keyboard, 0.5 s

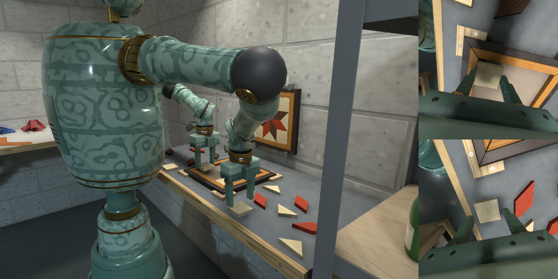R 83 374 699, 0 100 1, 83 -1 55, 66. L -23 365 979, 0 100 0, 82 0 58, 54. Base. Camera 1275, -1 26 96, 100 2 0

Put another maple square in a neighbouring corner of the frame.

R> a1 f9 w1 k1 L> f8 x2
